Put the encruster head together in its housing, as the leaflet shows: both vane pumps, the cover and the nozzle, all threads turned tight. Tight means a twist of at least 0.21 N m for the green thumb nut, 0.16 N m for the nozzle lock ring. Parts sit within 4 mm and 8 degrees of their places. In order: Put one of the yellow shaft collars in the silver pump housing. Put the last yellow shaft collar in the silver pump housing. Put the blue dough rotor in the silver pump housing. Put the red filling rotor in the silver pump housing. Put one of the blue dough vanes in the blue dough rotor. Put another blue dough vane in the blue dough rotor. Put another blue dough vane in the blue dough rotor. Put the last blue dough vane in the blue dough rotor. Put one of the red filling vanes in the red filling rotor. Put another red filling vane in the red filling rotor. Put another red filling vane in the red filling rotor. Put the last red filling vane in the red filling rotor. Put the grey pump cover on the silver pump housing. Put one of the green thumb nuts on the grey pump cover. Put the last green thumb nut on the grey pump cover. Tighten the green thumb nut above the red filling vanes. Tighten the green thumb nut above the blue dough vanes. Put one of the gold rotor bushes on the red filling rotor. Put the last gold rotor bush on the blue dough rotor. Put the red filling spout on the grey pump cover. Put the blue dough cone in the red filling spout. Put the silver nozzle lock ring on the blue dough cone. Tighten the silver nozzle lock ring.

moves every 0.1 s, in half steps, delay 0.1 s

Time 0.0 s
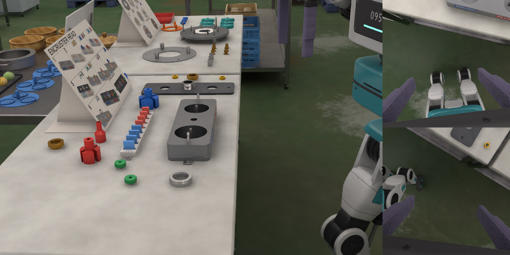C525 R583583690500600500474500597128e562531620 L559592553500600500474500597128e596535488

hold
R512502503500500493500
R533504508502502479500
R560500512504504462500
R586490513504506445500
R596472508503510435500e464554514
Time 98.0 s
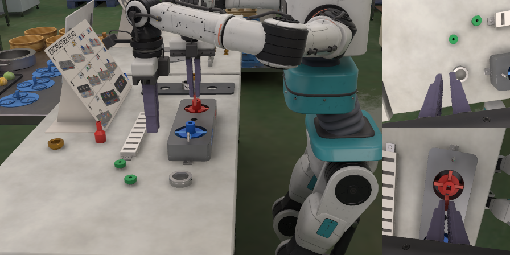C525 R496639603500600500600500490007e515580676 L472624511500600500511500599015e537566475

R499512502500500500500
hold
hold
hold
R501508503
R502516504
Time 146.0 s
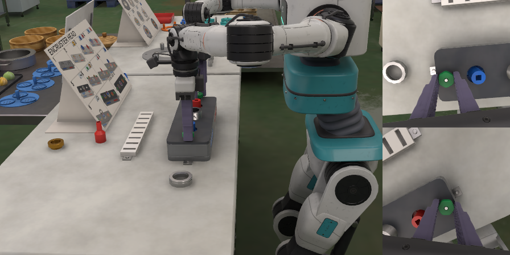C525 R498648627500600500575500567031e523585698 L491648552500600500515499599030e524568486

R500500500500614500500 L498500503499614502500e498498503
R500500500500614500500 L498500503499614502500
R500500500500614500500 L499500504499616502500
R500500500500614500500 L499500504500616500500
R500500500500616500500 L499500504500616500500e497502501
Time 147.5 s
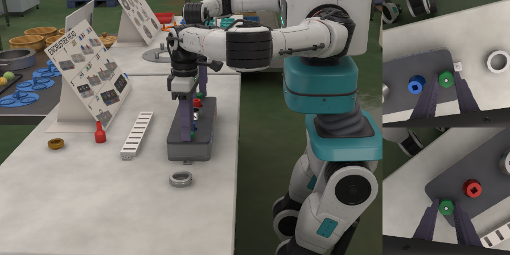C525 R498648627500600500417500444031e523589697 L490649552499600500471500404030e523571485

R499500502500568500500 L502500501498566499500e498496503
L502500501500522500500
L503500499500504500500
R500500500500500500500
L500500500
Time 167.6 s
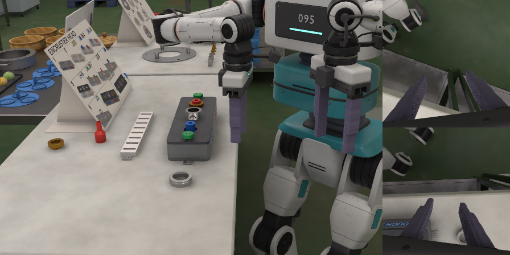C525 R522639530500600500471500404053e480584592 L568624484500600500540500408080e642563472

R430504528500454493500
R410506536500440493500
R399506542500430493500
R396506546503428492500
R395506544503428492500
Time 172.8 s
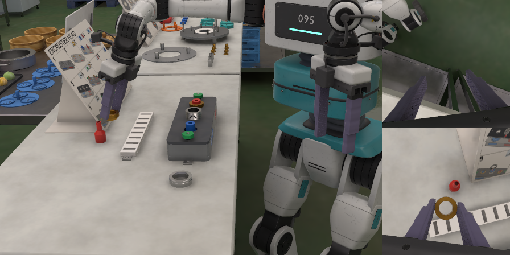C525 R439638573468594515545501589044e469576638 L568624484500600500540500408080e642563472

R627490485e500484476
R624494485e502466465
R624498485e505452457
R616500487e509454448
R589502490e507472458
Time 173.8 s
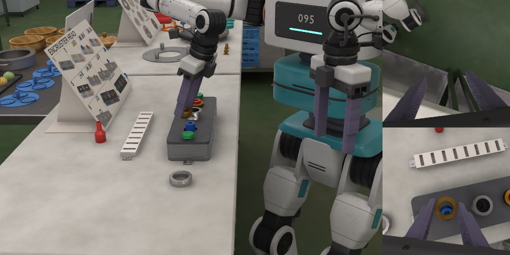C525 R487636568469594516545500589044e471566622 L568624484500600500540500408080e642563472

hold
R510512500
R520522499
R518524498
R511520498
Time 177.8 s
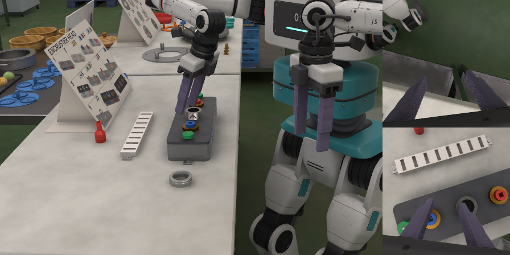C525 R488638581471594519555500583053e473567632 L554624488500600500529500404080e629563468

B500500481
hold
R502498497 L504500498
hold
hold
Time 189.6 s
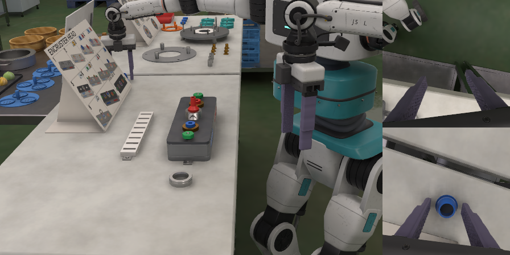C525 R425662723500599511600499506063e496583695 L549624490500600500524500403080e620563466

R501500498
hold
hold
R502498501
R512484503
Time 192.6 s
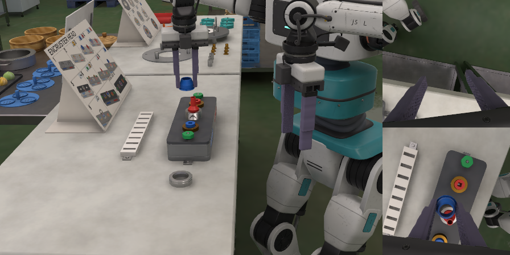C525 R491629597499599511600501507038e480568666 L549624490500600500524500403080e620563466

R518506464
R508504484
R503502492
hold
hold
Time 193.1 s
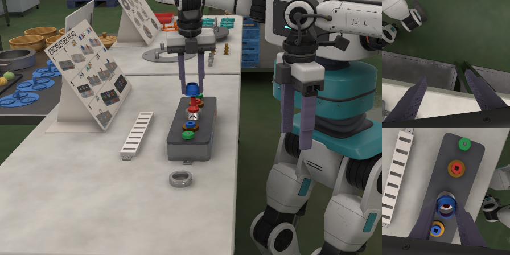C525 R494630590499599510600500506038e478567656 L549624490500600500524500403080e620563466

hold
R502514501
R502528501
R500536500
R500536500
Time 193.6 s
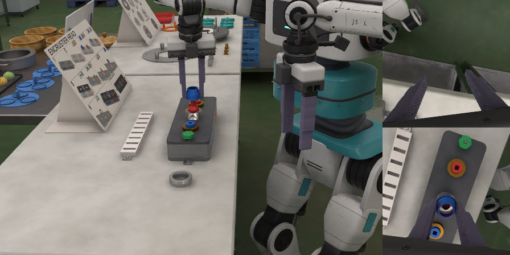C525 R495634590500599511600500507038e477568656 L549624490500600500524500403080e620563466

R500532500
R500526500
R500522500
R500518500
R500510500
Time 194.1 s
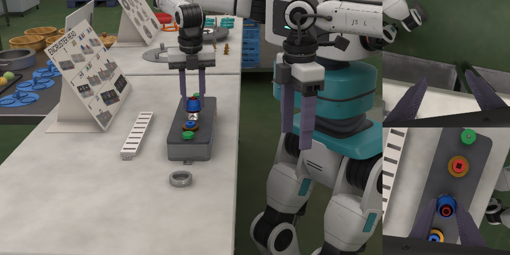C525 R495642590500599511600500507038e477572656 L549624490500600500524500403080e620563466

R500504500
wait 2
R500502500500500500510
R500502500500500500508
hold
R500500500
R500488500500500500532
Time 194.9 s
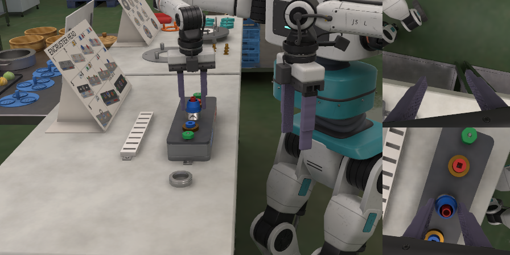C525 R494643590500599510600500507048e477573656 L549624490500600500524500403080e620563466

R500468500
R500452493499494502500
R496444481499482502500
R493456464500464500500e498472467
R491478443498444499500
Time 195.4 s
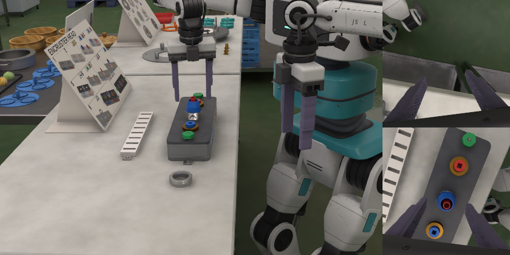C525 R494633588498600510599500513080e477569654 L549624490500600500524500403080e620563466

R490496430498432499500
R488506429498428499500
R488512429497428498500
R491514428497428498500
R491518428497428498500
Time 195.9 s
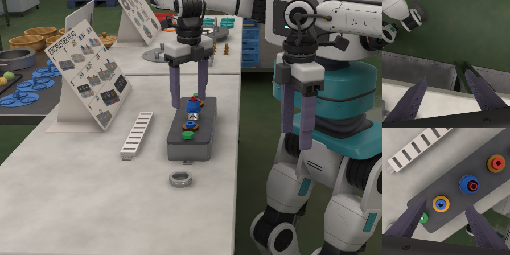C525 R491632570495600506573499568080e476568639 L549624490500600500524500403080e620563466

R489520427497428498500
R491522428497428498500
R491522428497428498500
R491524428497428498500e512510443
R492526429499428497500
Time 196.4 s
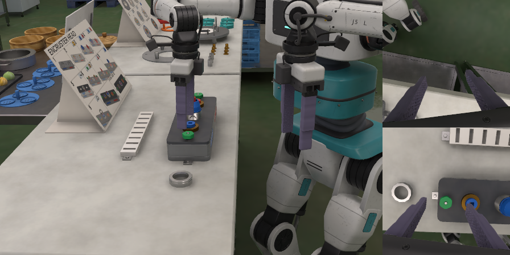C525 R489637551496600501513499599080e477573623 L549624490500600500524500403080e620563466

R492528429499428497500
R491528431499428497500
R490530430498428499500
R490534430498428499500
R491534438500436500500
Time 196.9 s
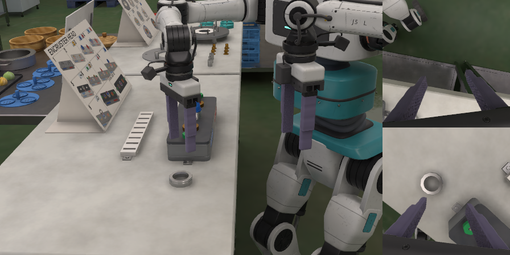C525 R487645531499600500447500585080e483578606 L549624490500600500524500403080e620563466

R494532455500452500500
R496524473500472500500
R496512488499488502500
R498504496499496502500
hold
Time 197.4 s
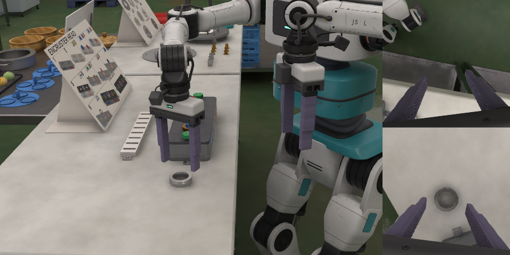C525 R485652521500600501419500559080e490582595 L549624490500600500524500403080e620563466

R500500500
hold
hold
R500512500
R500528500
R500540500
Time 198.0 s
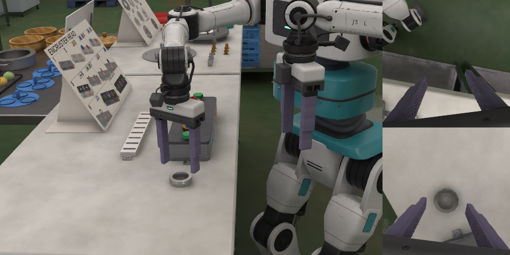C525 R485654520500600500419500559080e490582595 L549624490500600500524500403080e620563466

R500542500
R500534500
R500524500500500500469
R500514500
hold
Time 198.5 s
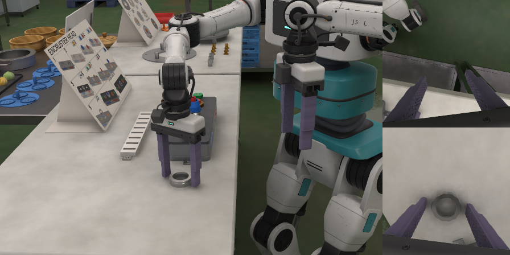C525 R485663520500600501419500559080e490587595 L549624490500600500524500403080e620563466

hold
hold
hold
R499496502
R499480504
R502460508
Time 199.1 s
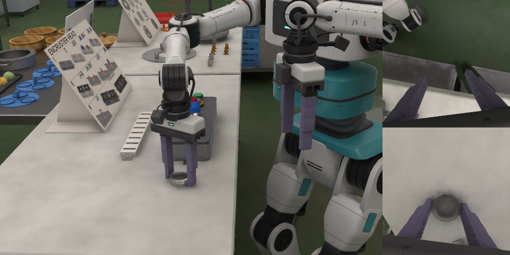C525 R485663521500600501419500559057e490587595 L549624490500600500524500403080e620564466

R505440528500496500500
R507430551500492500500
R508428573500490500500
R513434591501486498500
R515442599501484498500
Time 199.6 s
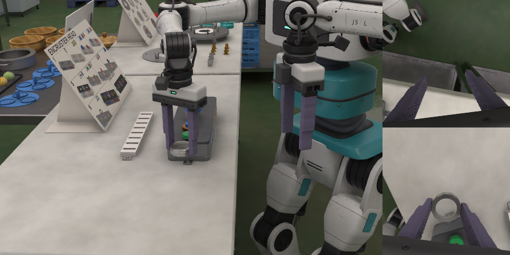C525 R487646534499600499416499554057e483579606 L549624490500600500524500403080e620564466

R516450605502486497500
R516456608502486497500
R515460609503484499500
R515466609503484499500
R517470611501484498500
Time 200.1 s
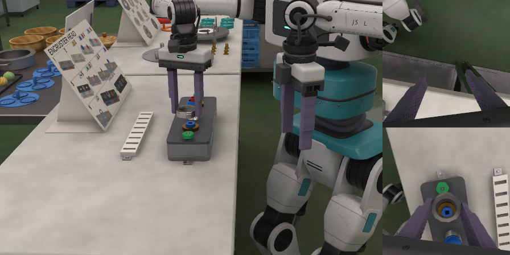C525 R491633562499600499409500541057e476573633 L549624490500600500524500403080e620564466

R517478611504484498500e506490601
R515486602504484498500
R511498576503488499500
R506508548501494498500
R503508524
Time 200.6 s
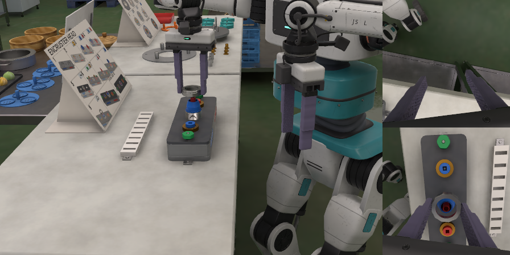C525 R494630587499600499404499529057e477572659 L549624490500600500524500403080e620563466

R500504510501498498500
hold
R501500503
hold
hold
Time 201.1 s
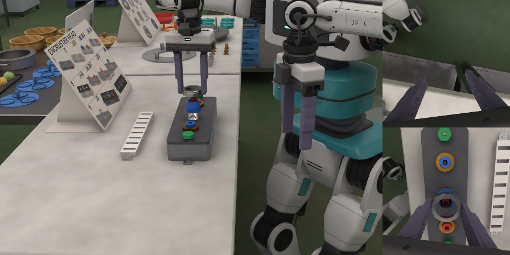C525 R494631590500600500404500528057e478573662 L549624490500600500524500403080e620563466

hold
R501514498
R501528498
R501534498
R501534498
R500530500
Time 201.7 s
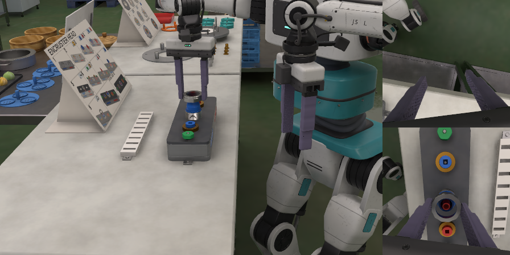C525 R495636590501600500404500528057e478576662 L549624490500600500524500403080e620563466

R500524500
R500524500
R500524500
R500514500
hold
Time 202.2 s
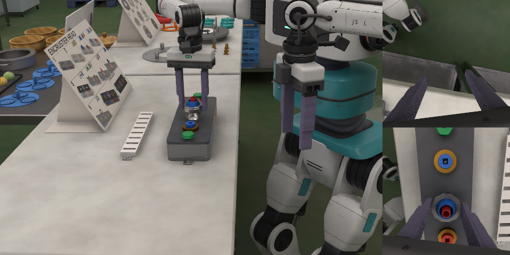C525 R494643590500600500404500528057e478579663 L549624490500600500524500403080e620563466

R500500500500500500490
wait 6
R500500500500524500500
R500502500500568500500e501494503
R500502500500600500500
R500504500500608500500
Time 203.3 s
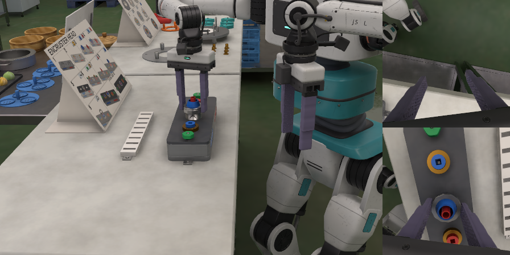C525 R494644590500600500413500550057e478579663 L549624490500600500524500403080e620564466

R498504499500608500500
R498502499500608500504e500494500
R498502499500608500500
R498502499500608500500
R497502501500608500500
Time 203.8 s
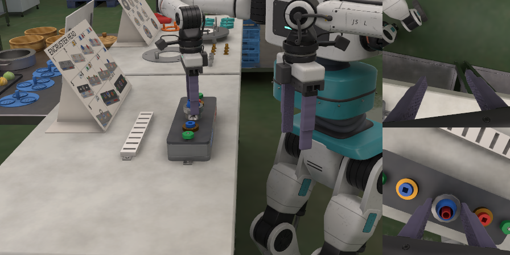C525 R494644590500600500498500600057e478578663 L549624490500600500524500403080e620564466

R497502501500608500500
R497502501500610500500e501494503
R497502501500610500500
R499502502500608500500
R499502502500608500500
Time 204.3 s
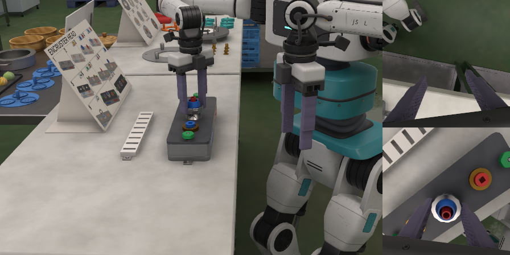C525 R494644590500600500585500553057e478577663 L549624490500600500524500403080e620564466

R499502502500610500500
R499502502500610500500e501496503
R499502502500608500500
R499502502500608500500
R499502502500608500500
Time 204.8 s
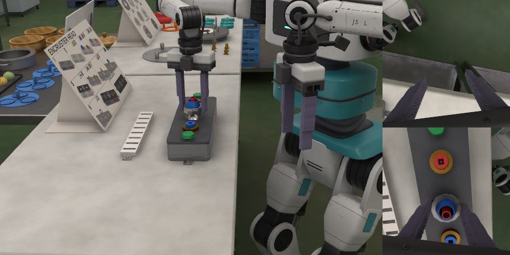C525 R495644590500600500589500455057e478577663 L549624490500600500524500403080e620563466

R501502503500608500500e501496506
R501502503500610500500
R501502503500610500500
R501502503500608500500
R501502503500608500500e501494498
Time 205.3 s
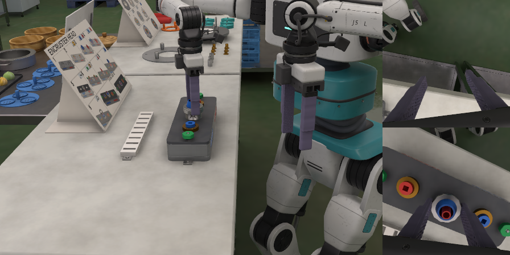C525 R495644590500600500506500400057e478577663 L549624490500600500524500403080e620564466

R502502501500608500500
R502502501500608500500
R502504501500584500510
R502504501500540500500
hold
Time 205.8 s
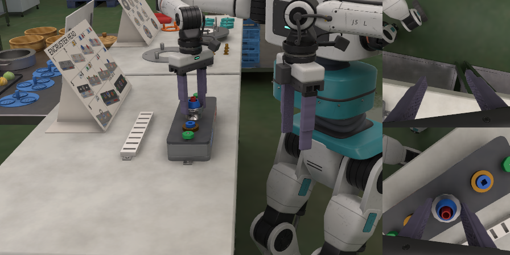C525 R495644590500600500422500437057e478576663 L549624490500600500524500403080e620563466

hold
hold
R500500500
R500498500500474500500
R497498501500428500500
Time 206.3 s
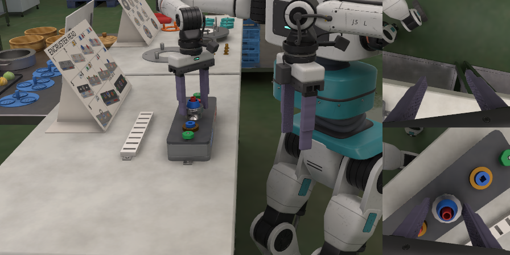C525 R495645590500600500419500441067e478577663 L549624490500600500524500403080e620563466

R497498501500398500500e501496503
R497498501500390500500
R500498500499388502500
R501500498499386502500
R500502500500386500500e500500500
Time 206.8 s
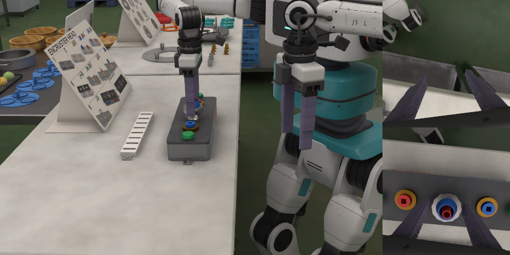C525 R494644590500600500495500400067e478577663 L549624490500600500524500403080e620564466

R500500500500388500500
R500500500500388500500
R500500500500388500500
R498500499500388500500e500498500
R500500500500388500500
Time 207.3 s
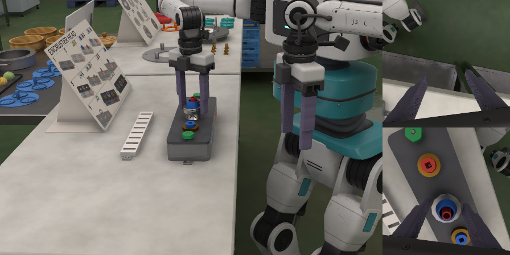C525 R494644590500600500585500448067e478578663 L549624490500600500524500403080e620563466

R500500500500388500500
R500500500500388500500
R500500500500388500500
R500500500500386500500e500500500
R500500500500386500500
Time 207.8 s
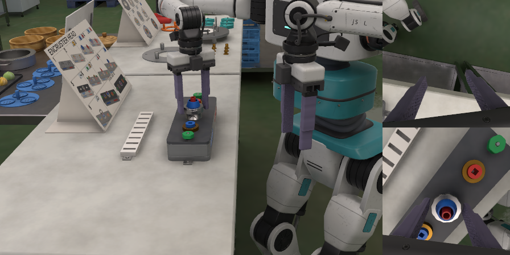C525 R494644590500600500587500550067e478578663 L549624490500600500524500403080e620563466

R500500500500388500500
R500500500500388500500e501498503
R500500500500388500500
R500500500500388500500
R500500500500388500500
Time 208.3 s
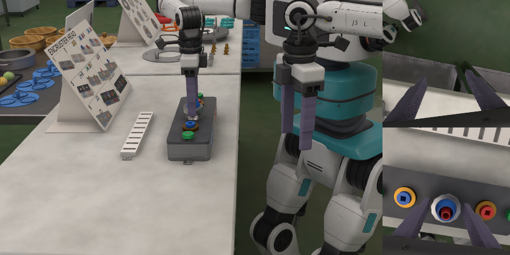C525 R494644590500600500497500600067e478578663 L549624490500600500524500403080e620564466

R500500500500414500484
R500500500502458501500
hold
hold
hold
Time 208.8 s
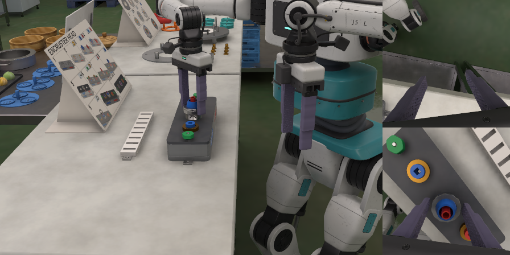C525 R494644590500600500440500580063e478579663 L549624490500600500524500403080e620564466

hold
hold
R499500502500500500493
R499500502500500500504
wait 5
R499500502500548500500e501492503
R499500502500596500500
R499500502500612500500
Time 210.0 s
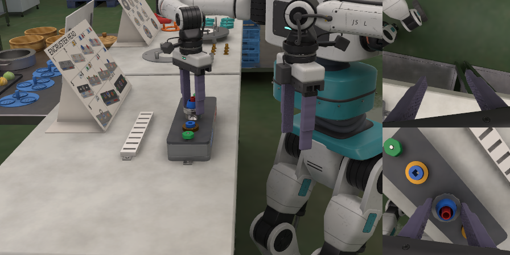C525 R494644590500600500452500588057e478579663 L549624490500600500524500403080e620564466

R499500502500614500500
R499500502500614500500e501496503
R499500502500614500500
R499500502500614500500
R499500502500614500500e501498503
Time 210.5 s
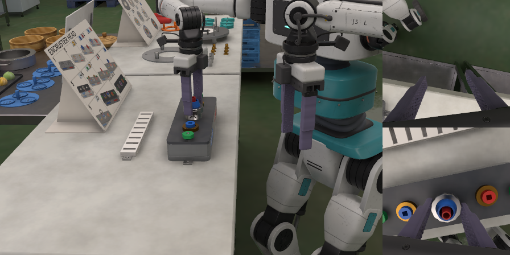C525 R494644590500600500554500584057e478578663 L549624490500600500524500403080e620563466

R499500502500614500500
R499500502500614500500
R499500502500614500500e501494506
R499500502500614500500
R499500502500614500500
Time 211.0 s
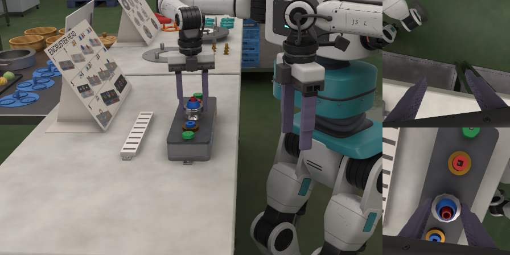C525 R494644590500600500600500494057e478578663 L549624490500600500524500403080e620563466

R499500502500614500500
R499500502500614500500e501492498
R499500502500614500500
R499500502500614500500
R499500502500614500500
